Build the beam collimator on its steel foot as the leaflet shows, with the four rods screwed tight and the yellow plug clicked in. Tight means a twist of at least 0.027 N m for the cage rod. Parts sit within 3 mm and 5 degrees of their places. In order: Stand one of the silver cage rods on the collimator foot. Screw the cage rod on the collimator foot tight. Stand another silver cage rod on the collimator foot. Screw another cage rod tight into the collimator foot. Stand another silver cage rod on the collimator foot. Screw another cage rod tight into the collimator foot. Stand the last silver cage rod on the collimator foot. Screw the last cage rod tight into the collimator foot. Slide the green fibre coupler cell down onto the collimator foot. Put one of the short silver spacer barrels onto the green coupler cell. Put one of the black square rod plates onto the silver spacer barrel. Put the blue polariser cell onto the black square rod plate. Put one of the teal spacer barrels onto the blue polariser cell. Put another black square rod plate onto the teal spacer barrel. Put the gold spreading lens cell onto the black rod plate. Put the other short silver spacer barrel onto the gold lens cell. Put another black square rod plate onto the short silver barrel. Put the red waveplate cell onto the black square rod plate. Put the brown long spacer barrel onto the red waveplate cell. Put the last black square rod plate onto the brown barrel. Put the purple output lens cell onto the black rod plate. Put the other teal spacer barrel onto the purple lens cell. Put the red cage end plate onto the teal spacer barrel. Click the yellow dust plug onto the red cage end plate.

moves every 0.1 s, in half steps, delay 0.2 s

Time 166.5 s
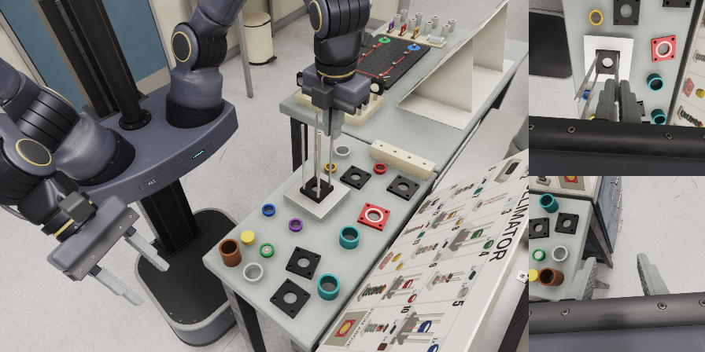C546 R448615309557577470454500411048e370519367 L522611381500600500562500421005e499531453

L491498501501616503500
L491498501502616501500
L494498500500616500500
L493498501499610502500
L493498501499584502500
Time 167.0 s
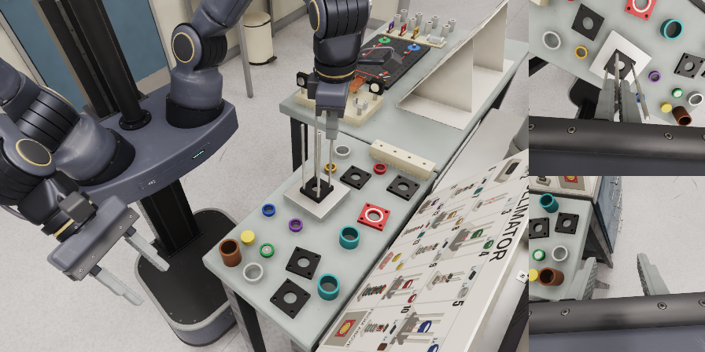C546 R448615309557577470454500411048e369519367 L522611381500600500463500407005e504534455

L496498500500552500500
L496498500500532500500
L494498500500524500500
L494498500500516500500
hold
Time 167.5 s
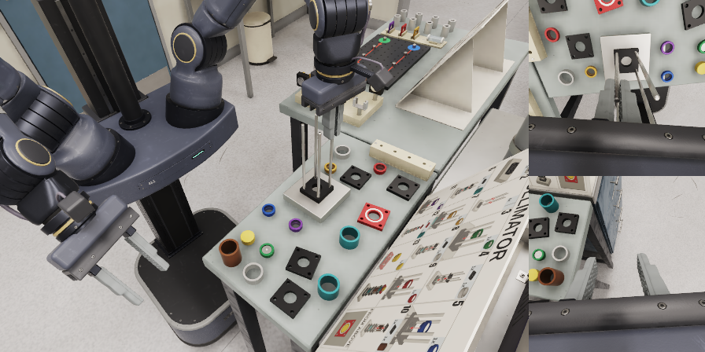C546 R448615309557577470454500411048e369519367 L522611381500600500419500442005e506537457

hold
L497498501500500500500
hold
hold
hold
L497498501500500500500
hold
hold
hold
L497498501500500500517
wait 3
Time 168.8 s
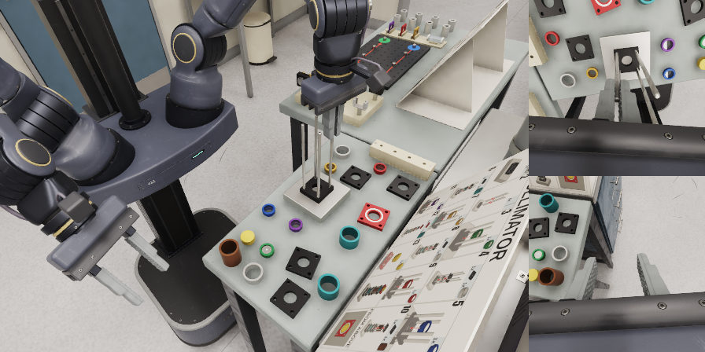C546 R448615309557577470454500411048e370519367 L522611381500600500417500445005e507537457

hold
hold
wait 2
R499498502500500500490 L496486500498484506500
L494472498497462512500
L494458500497436518500
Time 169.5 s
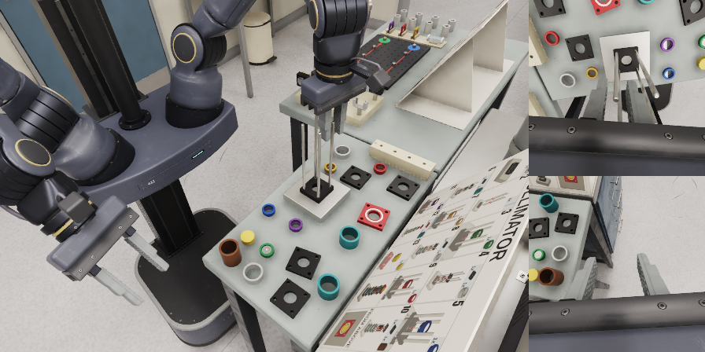C546 R448615309557577470454500411048e370519367 L522610381500600500417500444022e507537457

L492448499497418523500
L492442499499408528500
L493442501501404529500
L499450513505404530500
L502458525506402531526
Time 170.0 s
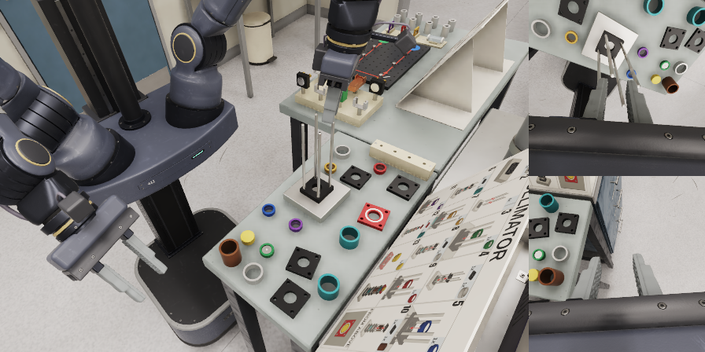C546 R448615309557577470454500411038e370519367 L520598381482598492473487405022e504534459

L504472536508404532500
L505486544510406533500
L508496547512406533500
L510498548513406536500
L510496548512408538500
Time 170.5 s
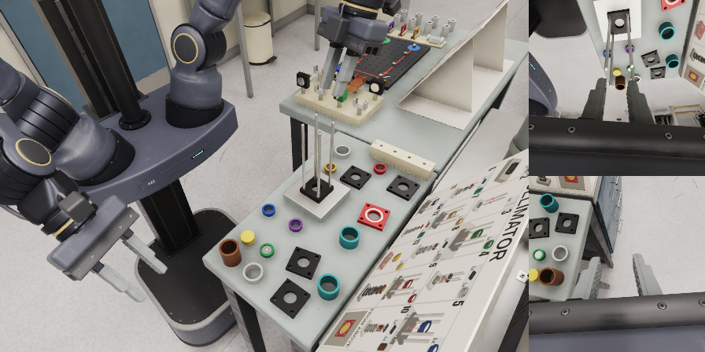C546 R448615309557577470454500411038e370519367 L522590389468592476561500420031e498529467

L509496545512408538500
L510500543514410539500
L511506541516410539500
L510516537515410541500
L506526531513408542500
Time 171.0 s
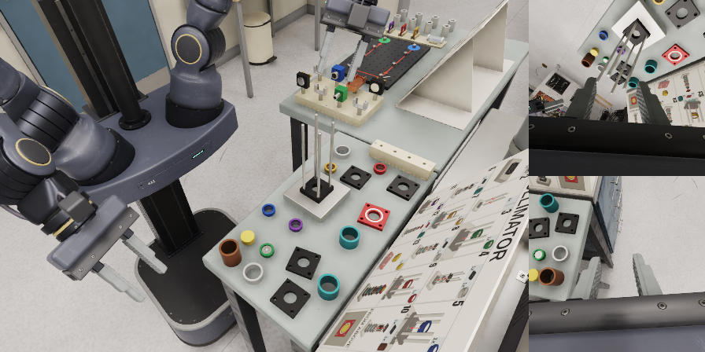C546 R448615309557577470454500411038e370519367 L525590400466584457594535495048e488524476

L506534522512410544500
R499500502 L506540518511410546500
R508508512499504497500 L505542513509412545500
R520516524499506497500 L507542514509410545500
R536526537497510497500 L506542516508410547500
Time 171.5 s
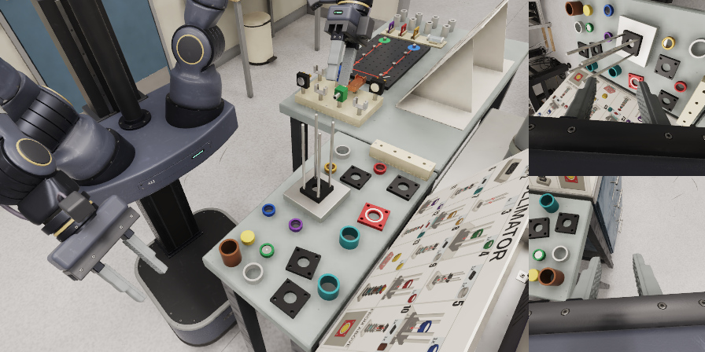C546 R448615309557576470453500412038e370519366 L527599407476578442545562564048e482522480

R548532546496514494500 L506540516507412546500
R556540556496518494500 L506542516504410547500
R558542559496518494500 L506540516502412546500
R560544562494518493500 L508542517499410548500
R559542560494518493500 L508542517498412547500
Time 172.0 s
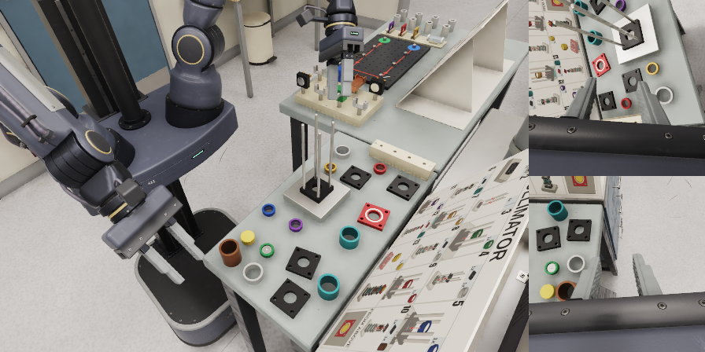C546 R459622319556574462444500417038e382519367 L529609410493575435465559573048e478521481

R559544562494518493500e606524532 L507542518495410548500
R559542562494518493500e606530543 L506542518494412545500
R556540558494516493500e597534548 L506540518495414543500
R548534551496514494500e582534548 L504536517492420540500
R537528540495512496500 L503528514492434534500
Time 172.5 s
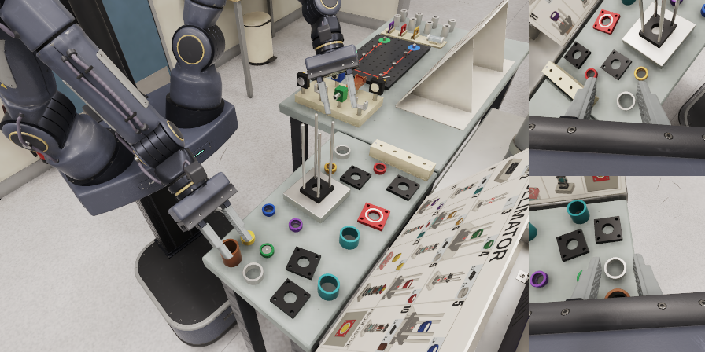C546 R476634335553568449431500428038e409525373 L532621414514575436405529513048e478521481

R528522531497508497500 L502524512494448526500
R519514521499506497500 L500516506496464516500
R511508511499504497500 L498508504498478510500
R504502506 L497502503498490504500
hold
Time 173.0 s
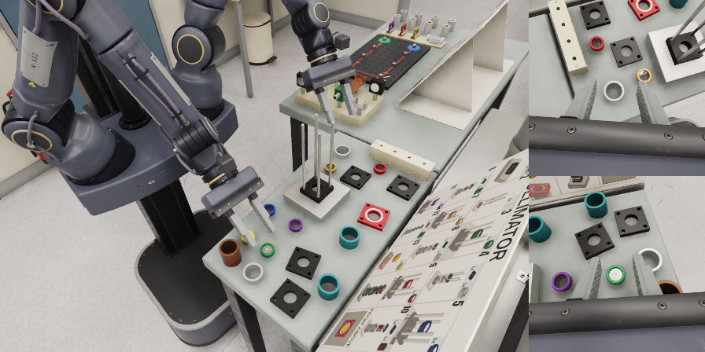C546 R486642345549564442424500435038e425532383 L534629418527578444410500456048e480521480

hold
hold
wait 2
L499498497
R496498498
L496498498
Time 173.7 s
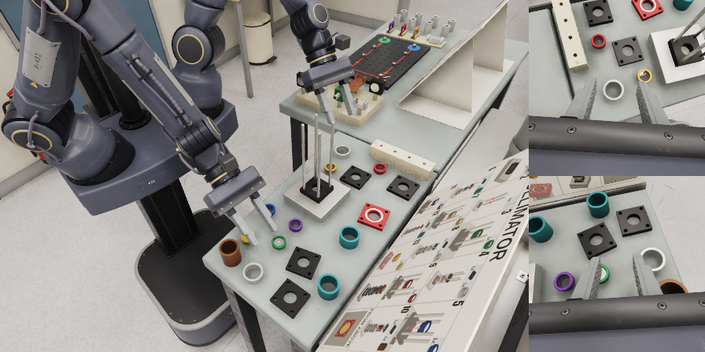C546 R487642346550564441424500435038e426533384 L534630418528578444411499454048e480521480

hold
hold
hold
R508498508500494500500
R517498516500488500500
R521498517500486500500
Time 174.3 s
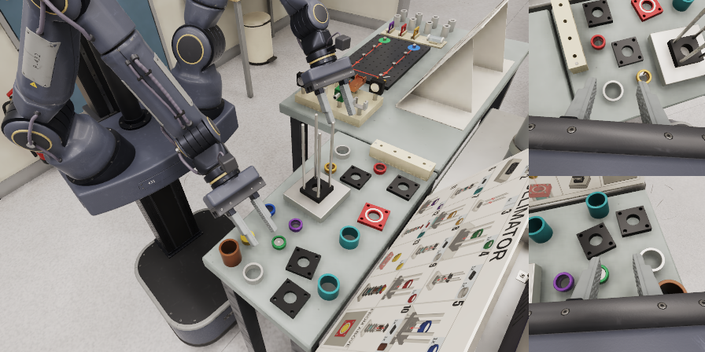C546 R487642346550564442424500435038e426533383 L534630418528578444411499454048e480521480

R522498516500486500500
R516498513500490500500
R509500510500494500500
R504500506
hold
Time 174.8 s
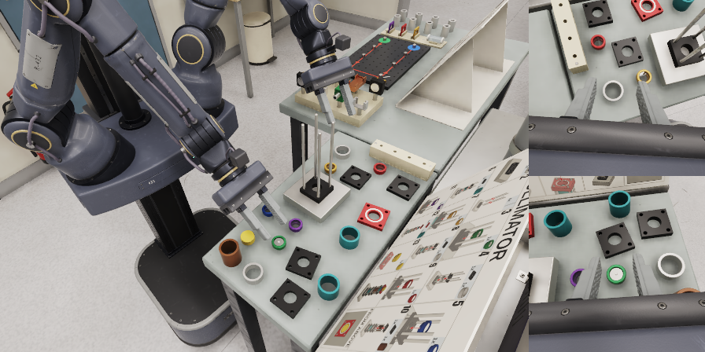C546 R492642350556564447431500427038e427533383 L534630418528578444411499454048e480521480

hold
hold
R496512498
R498526499
R498536499
R498536499
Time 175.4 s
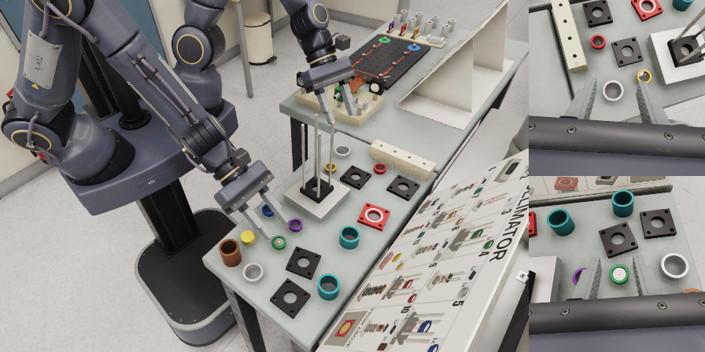C546 R493643350556564448432500427038e428534382 L534630418528578444411499454048e480521480

R496530498e519526475
R498524499e512522472
R496516500e508514482
R497508501
R497502501
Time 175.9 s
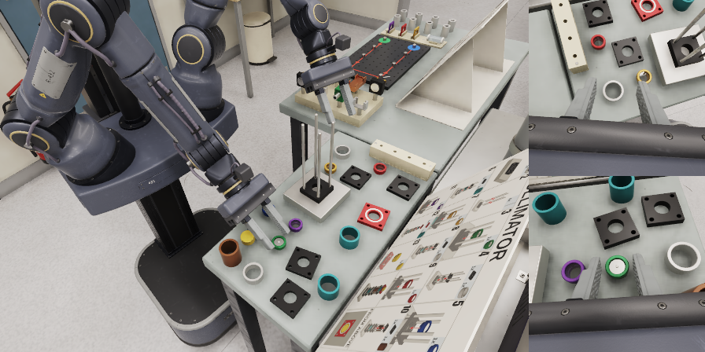C546 R493652350556564448432500427038e433541377 L534630418528578444411499454048e480521480

hold
hold
R497498501500500500462
hold
hold
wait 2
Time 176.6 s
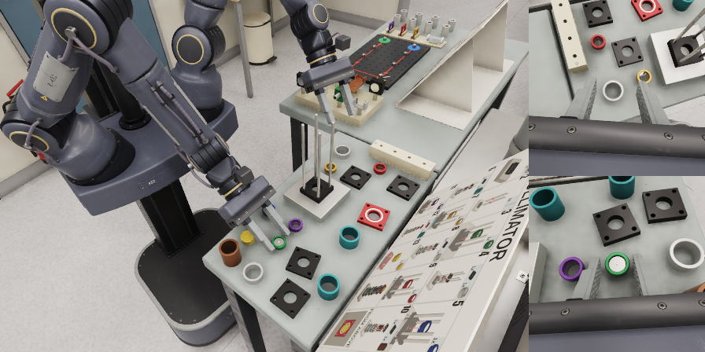C546 R493653350556564448432500427038e434542376 L534630418528578444411499454048e480521480

hold
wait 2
R496482500
R495460502500498500500
R492438508500492500500
R489420517500486500500
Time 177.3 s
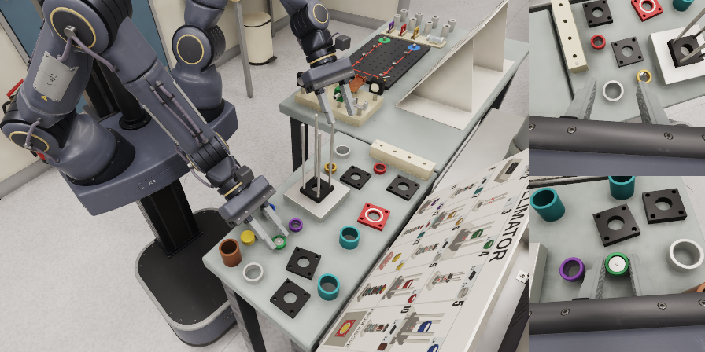C546 R493652350556564448432500427029e433541377 L534630418528578444411499454048e480521480

R484410528500480500500e419436511
R483408536500474500500e408438513
R486406544501470498500e403444513
R491408546500468500500
R498412551500466500500
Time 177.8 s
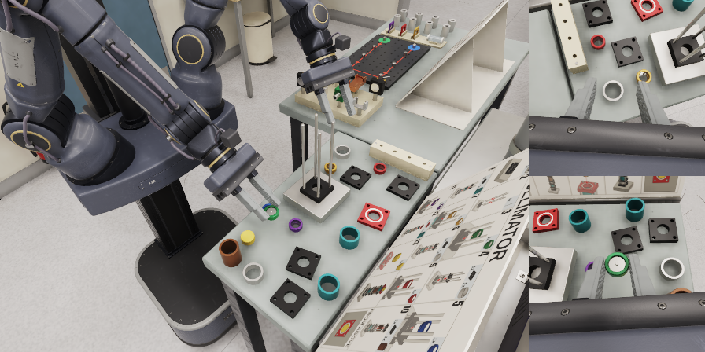C546 R491634355562564455441499419029e414526379 L534630418528578444411499454048e480521480

R504416556500464500500
R514422558500464500500
R522432555500464500500
R531440550500466500500
R532450542500470500500e501498550
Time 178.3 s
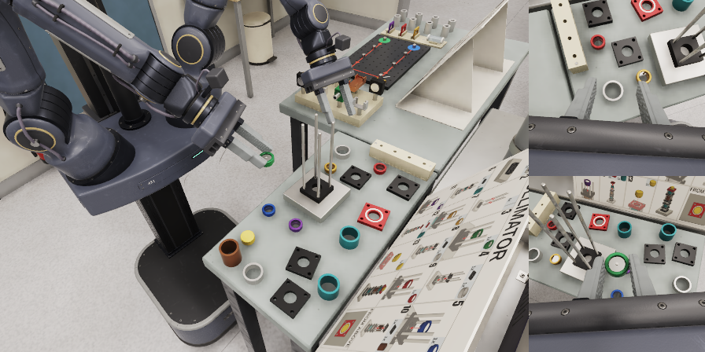C546 R490610368573564476469500405029e392516386 L534630418528578444411499454048e480521480

R529462534501476498500e504500517
R521474522501482498500e507502503
R513482514500486500500e506502502
R507488509500492500500e503500499
Re501500498
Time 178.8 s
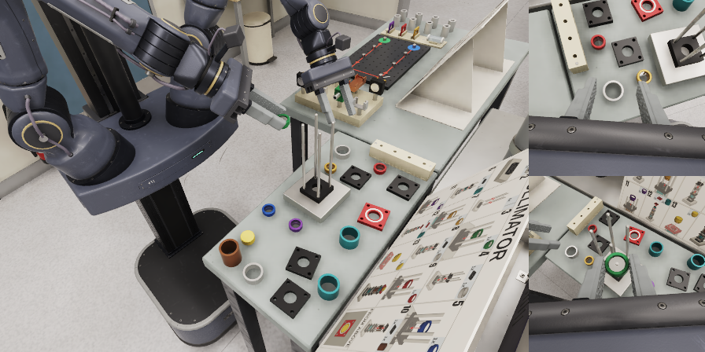C546 R499597380577564498498500400029e392515397 L534630418528578444411499454048e480521480

hold
hold
R517500501
R536500502
R548502501
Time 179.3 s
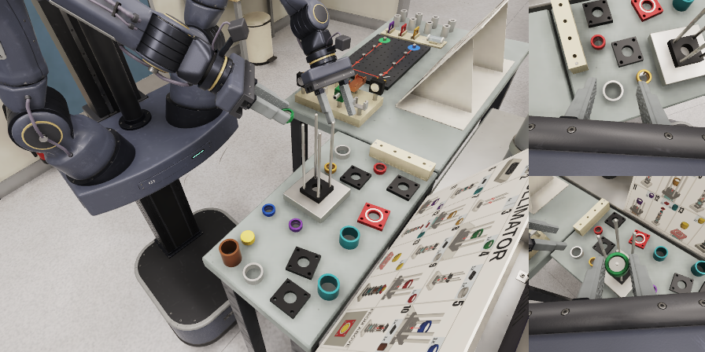C546 R501596381576564501501500400029e392515397 L534630418528578444411499454048e480521480

R549502501
R543504501
R532504501
R517504501
R504506502
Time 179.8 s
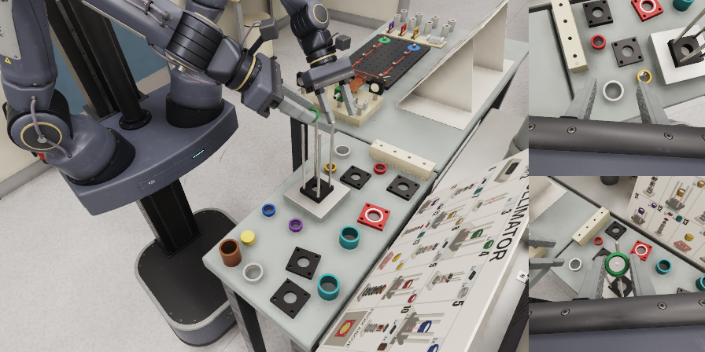C546 R513597381576565501501500400029e404519400 L534630418528578444411499454048e480521480

hold
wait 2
R496498498
hold
hold
R498498499
